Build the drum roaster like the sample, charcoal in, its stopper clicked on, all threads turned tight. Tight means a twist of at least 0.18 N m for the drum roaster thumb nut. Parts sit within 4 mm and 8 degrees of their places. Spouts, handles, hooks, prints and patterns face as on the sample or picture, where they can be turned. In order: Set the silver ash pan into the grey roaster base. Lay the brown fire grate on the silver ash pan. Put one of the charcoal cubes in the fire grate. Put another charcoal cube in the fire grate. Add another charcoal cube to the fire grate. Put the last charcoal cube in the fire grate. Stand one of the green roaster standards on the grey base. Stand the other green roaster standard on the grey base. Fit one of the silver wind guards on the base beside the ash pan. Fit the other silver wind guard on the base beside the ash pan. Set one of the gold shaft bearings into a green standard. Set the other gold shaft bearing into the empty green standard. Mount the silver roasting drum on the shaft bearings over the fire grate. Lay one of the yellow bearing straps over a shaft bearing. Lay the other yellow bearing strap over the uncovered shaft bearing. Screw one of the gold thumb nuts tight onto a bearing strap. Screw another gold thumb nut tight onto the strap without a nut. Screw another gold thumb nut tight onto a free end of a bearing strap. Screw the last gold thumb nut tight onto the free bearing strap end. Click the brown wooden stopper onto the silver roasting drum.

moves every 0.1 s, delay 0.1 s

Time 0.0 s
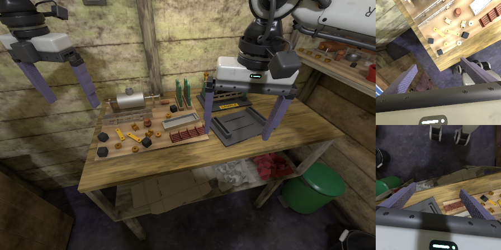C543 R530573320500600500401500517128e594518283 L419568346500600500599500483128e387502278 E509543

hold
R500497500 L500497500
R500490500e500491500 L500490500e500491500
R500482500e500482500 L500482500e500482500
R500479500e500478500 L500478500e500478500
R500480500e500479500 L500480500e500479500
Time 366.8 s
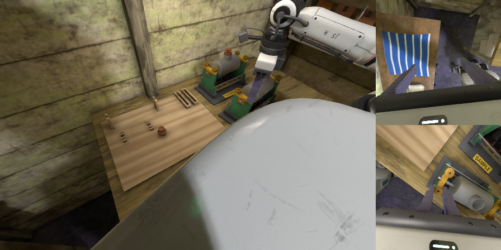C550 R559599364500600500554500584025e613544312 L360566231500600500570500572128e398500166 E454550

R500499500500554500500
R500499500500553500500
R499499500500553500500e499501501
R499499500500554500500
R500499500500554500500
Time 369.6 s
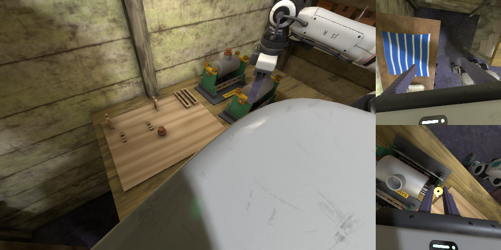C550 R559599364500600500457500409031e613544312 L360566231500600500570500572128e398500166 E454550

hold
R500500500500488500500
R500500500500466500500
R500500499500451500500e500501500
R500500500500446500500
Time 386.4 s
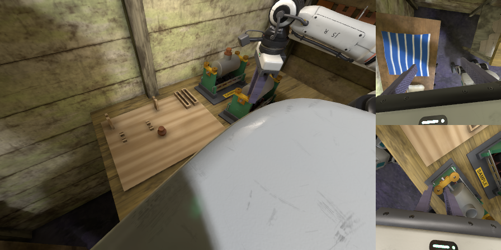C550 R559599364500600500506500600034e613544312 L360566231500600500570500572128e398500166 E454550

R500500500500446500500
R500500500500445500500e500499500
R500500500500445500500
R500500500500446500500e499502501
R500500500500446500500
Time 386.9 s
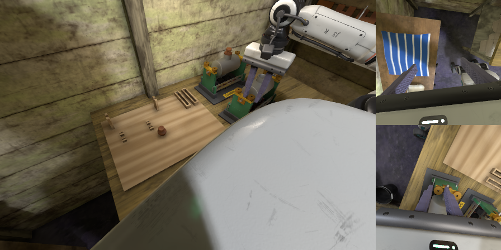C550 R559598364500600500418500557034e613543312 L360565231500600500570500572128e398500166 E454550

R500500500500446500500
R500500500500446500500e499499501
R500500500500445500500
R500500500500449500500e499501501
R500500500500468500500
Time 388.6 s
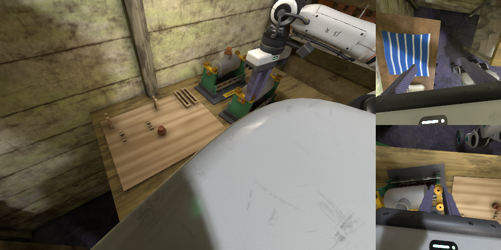C550 R559598364500600500407500464025e613543312 L360565231500600500570500572128e398500166 E454550

R500500500500554500500e499500501
R500500500500554500500
R500500500500555500500e499501501
R500500500499555500500
R500500500499554500500
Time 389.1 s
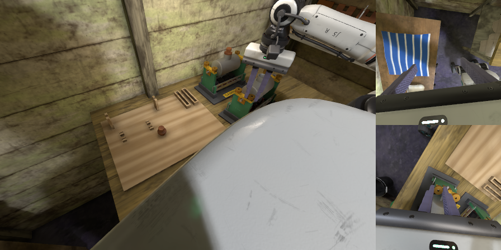C550 R559598364500600500421500561025e613543312 L360565231500600500570500572128e398500166 E454550

R500500500500554500500e499502500
R500500500500555500500
R500500500500555500500
R500500500500554500500e500502500
R499500500500554500500
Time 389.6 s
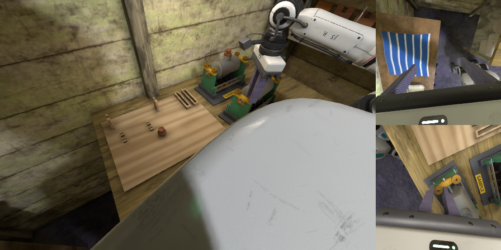C550 R559600364500600500511500599025e613545312 L360567231500600500570500572128e398500166 E454550

R500500500500555500500
R500500500500554500500e499500501
R500500500500554500500
R500499500500555500500
R500499500500555500500e499501501
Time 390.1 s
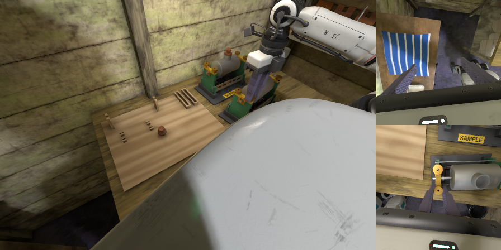C550 R559599364500600500591500542025e613544312 L360566231500600500570500572128e398500166 E454550

R500499500500554500500
R500499500500554500500
R500499500500555500500e499500501
R500499500500555500500
R500499500500554500500
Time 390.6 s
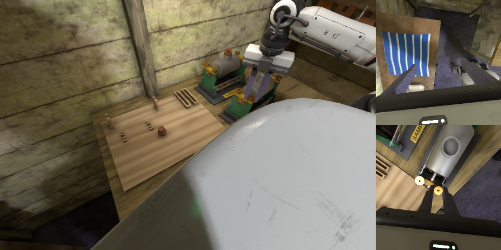C550 R559599364500600500583500444025e613544312 L360566231500600500570500572128e398500166 E454550

R500499500500554500500e499501501
R500499500500555500500
R500499500500555500500
R500499500500554500500e499501501
R500499500500550500500
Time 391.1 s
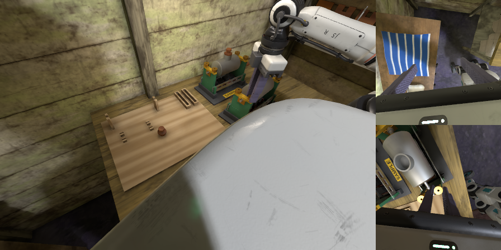C550 R559599364500600500495500400025e613544312 L360566231500600500570500572128e398500166 E454550

R500499500500532500500
R500499500500512500500
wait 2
R500499500500500500510
R500499500500500500509
hold
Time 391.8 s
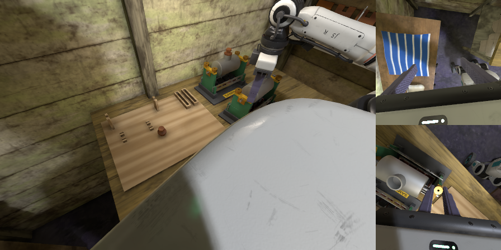C550 R559599364500600500457500410025e613544312 L360566231500600500570500572128e398500166 E454550

hold
hold
hold
R500500499500496500500
R500500499500477500500
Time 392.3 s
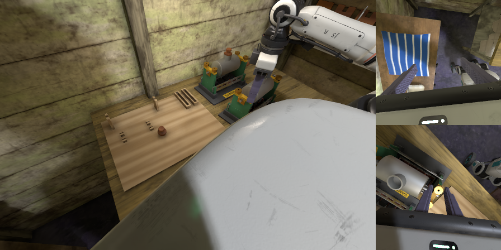C550 R559599364500600500458500409034e613544312 L360566231500600500570500572128e398500166 E454550

R500500500500456500500e500501500
R500500500500447500500
R500500500500446500500e500501500
R500500500500446500500
R500500500500446500500e500501500
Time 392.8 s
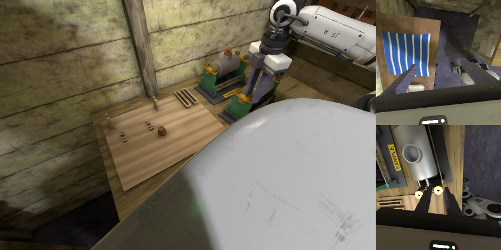C550 R559599364500600500540500408034e613544312 L360566231500600500570500572128e398500166 E454550

R500500500500445500500
R500500500500445500500
R500500500500446500500e500501500
R500500500500446501500
R500500500500445501500
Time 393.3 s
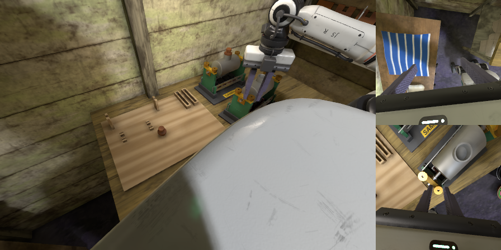C550 R559598364500600500599500487034e613544313 L360566231500600500570500572128e398500166 E454550

R500500500500445500500e500500500
R500500500500446500500
R500500500500446500500e500501500
R500500500500446500500
R500500500500446500500e500501500
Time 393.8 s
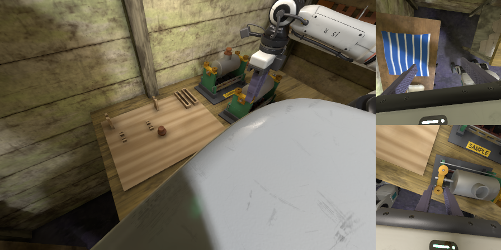C550 R559598364500600500563500578034e613544312 L360565231500600500570500572128e398500166 E454550

R500500500500445500500
R500500500500445500500
R500500500500446500500e500503499
R500500500500446500500
R500500500500445500500
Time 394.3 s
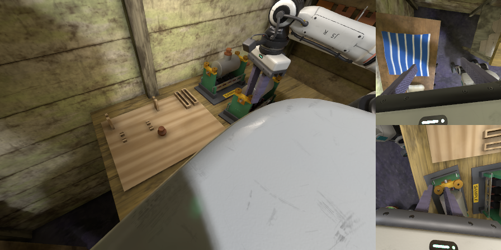C550 R559599364500600500466500594034e613545312 L360566231500600500570500572128e398501166 E454550

R500501500499445500500
R500500500500446500500e499502501
R500500500500446500500
R500500500500446500500
R500500500500445500500e499500501
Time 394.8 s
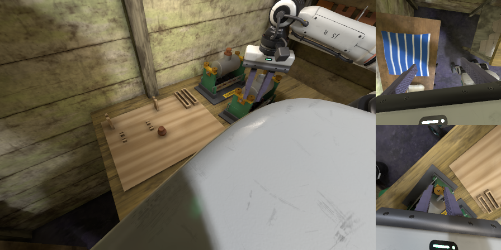C550 R559599364500600500402500519034e613544312 L360566231500600500570500572128e398500166 E454550

R500500500500445500500
R500500500500449500500
R500500500500469500500
R500500500500489500500
hold
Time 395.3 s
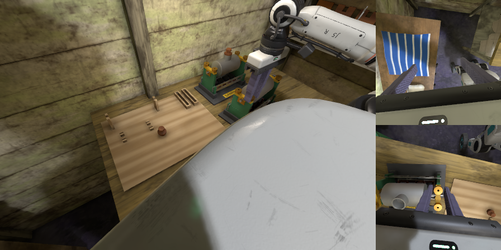C550 R559599364500600500418500443034e613544312 L360566231500600500570500572128e398500166 E454550

R500500500500500500479
hold
hold
hold
R500500500500504500500
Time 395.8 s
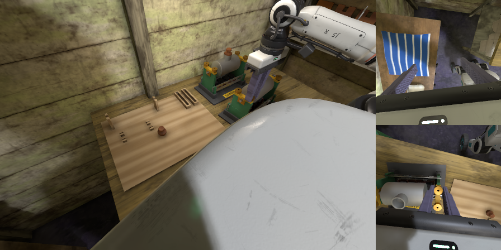C550 R559599364500600500418500443024e613543312 L360566231500600500570500572128e398500166 E454550

R500500500500522500500e499502501
R500500500500541500500
R500500500500550500500e499501501
R500500500500551500500
R500500500500551500500
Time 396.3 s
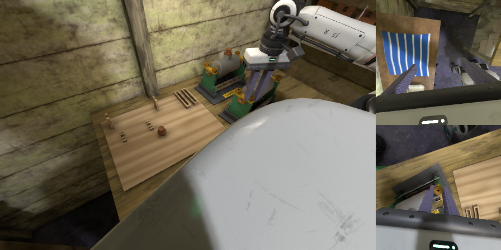C550 R559599364500600500400500500024e613544312 L360566231500600500570500572128e398500166 E454550

R500500500500552500500e499501501
R500500500500552500500
R500500500500552500500
R500499500500552500500e499500501
R500499500500551500500
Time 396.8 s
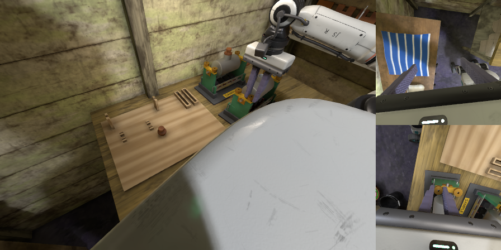C550 R559599364500600500444500583024e613543312 L360565231500600500570500572128e398500166 E454550

R500499500500551500500e499501501
R500499500500552500500
R500499500500552500500e499501501
R500499500500552500500
R500499500500551500500
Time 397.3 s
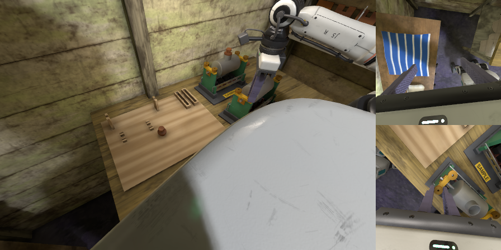C550 R559599364500600500537500593024e613544312 L360566231500600500570500572128e398500166 E454550

R500499500500551500500e499501501
R500499500500552500500
R500499500500552500500
R500499500500552500500e499500501
R500499500500552500500
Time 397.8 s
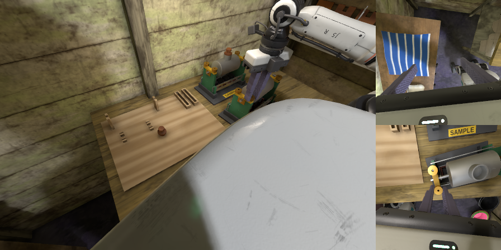C550 R559599364500600500598500521024e613544312 L360566231500600500570500572128e398500166 E454550

R500499500500551500500e499501501
R500499500500551500500
R500499500500552500500
R500499500500552500500e499501501
R499499500500552500500
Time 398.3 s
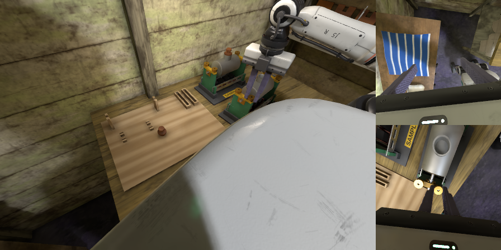C550 R560599364500600500573500431024e613544312 L360566231500600500570500572128e398500166 E454550

R500499500500550500500
R500499500500542500500e500500500
R500499500500533500500
R500499500500520500500
hold
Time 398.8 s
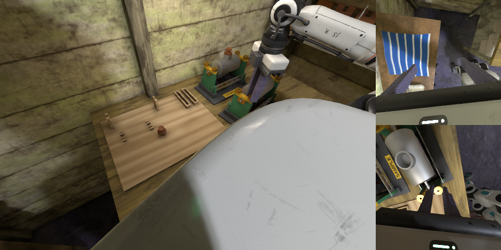C550 R559598364500600500508500400025e613544312 L360565231500600500570500572128e398500166 E454550

hold
R500499500500501500510
hold
hold
hold
R500498500
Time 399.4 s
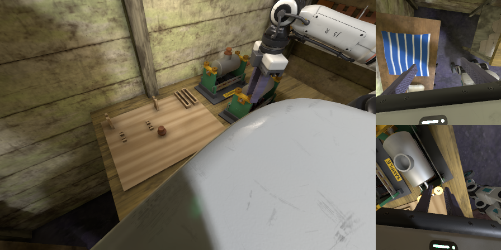C550 R560598364500600500505500400035e613544312 L360565231500600500570500572128e398500166 E454550

R500488500
R499477501500499500500
R496478504500493500500
R493486508500486499500
R491494510500482499500
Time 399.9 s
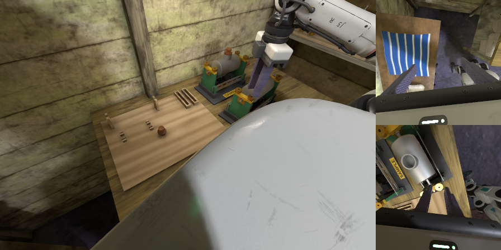C550 R559591365499600500509500400035e612543314 L360565231500600500570500572128e398500166 E454550

R491499511500482500500
R491502511500482500500
R491503511500481500500
R490503511500481500500
R491504511500482500500
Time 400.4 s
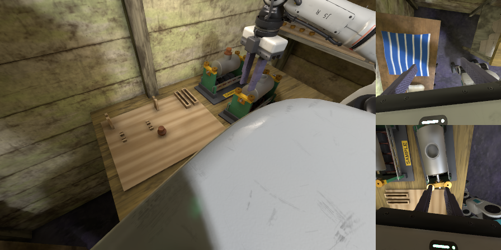C550 R554590370500600500542500409035e607541321 L360565231500600500570500572128e398500166 E454550

R492508509500484500500
R494512507501488500500
R497513504501493500500
R499511502
R500510500
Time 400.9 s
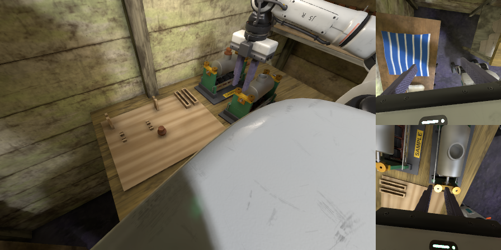C550 R550595375500600500564500423035e604540324 L360565231500600500570500572128e398500166 E454550

R500509500
R500505500
hold
hold
R500500500500500500480
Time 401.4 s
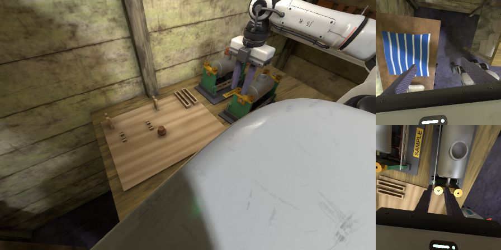C550 R550598375500600500564500423035e605540324 L360565231500600500570500572128e398500166 E454550

hold
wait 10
R500501501
hold
hold
R500501501500509500500
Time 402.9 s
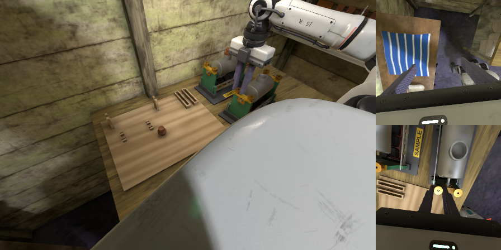C550 R550598375500600500564500423024e605540324 L360565231500600500570500572128e398500166 E454550

R500501501500517500500
R499501500500521500500
R499501500500522500500
R499501501500522501500
R500501501500521501500e500504500 Le499500500
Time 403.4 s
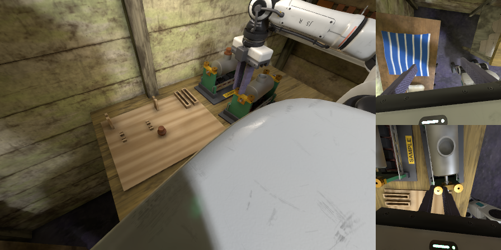C550 R550598375500600500540500408024e604540324 L360565231500600500570500572128e398500166 E454550

R500501501500515500500
hold
hold
R499501501500501500510
hold
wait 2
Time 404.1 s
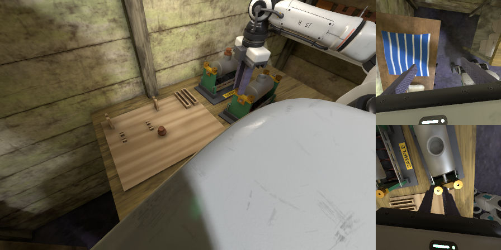C550 R550599375500600500525500403025e604541324 L360566231500600500570500572128e398500166 E454550

hold
R500500500500501500500
R500498499500501500506
R498490498500500500500
R492483497500498500500
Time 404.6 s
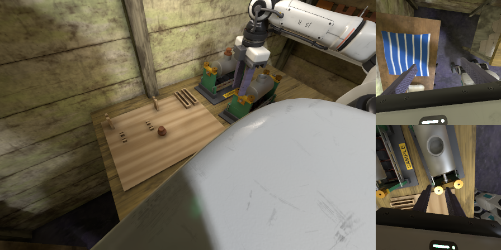C550 R550598375500600500524500403041e604541324 L360566231500600500570500572128e398500166 E454550

R476492492500494500500
R460507487500491500500
R454515484500490500500
R453515484500490500500
R454515484500490500500
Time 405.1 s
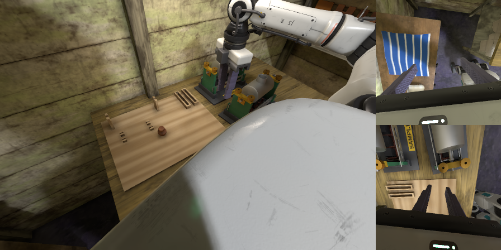C550 R532599369500600500537500407041e598539330 L360566231500600500570500572128e398500166 E454550

R454516484500490501500
R454516485500490501500
R453516485500490501500e465495519
R453515484500490501500e464495518
R454515484500490501500e460499517
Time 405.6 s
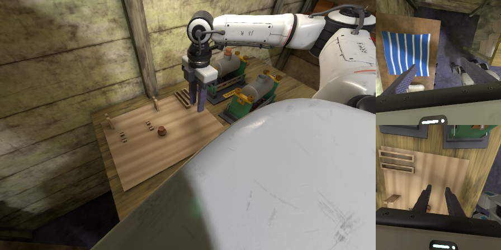C550 R507608360500600500554500416041e582537342 L360566231500600500570500572128e398501166 E454550

R454516485500490500500e457502515
R454516485500490500500e458500512
R455515485500491501500
R457514486500491501500
R468516489500493501500
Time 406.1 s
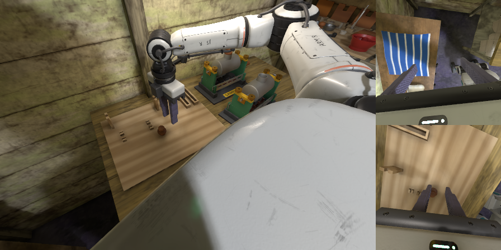C550 R482615352501600500568500427041e558536350 L360565231500600500570500572128e398500166 E454550

R481516493500496501500
R493510497
R498503500
hold
hold
hold
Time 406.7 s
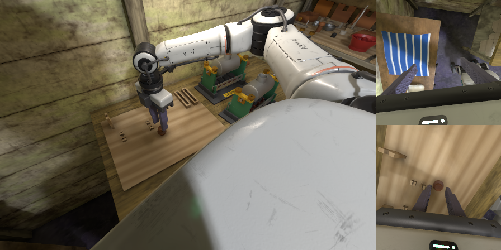C550 R474620350500600500572500431041e548539351 L360565231500600500570500572128e398500166 E454550

R500508500
R500516500
R500519500
R500517500
R500511500
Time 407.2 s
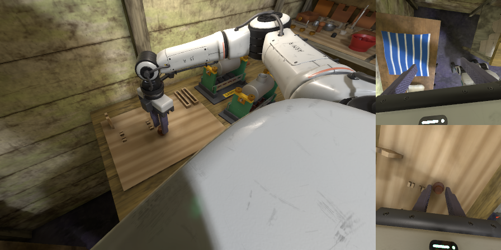C550 R474627350500600500572500431041e547541350 L360565231500600500570500572128e398500166 E454550

hold
hold
R500499500500500500472
hold
hold
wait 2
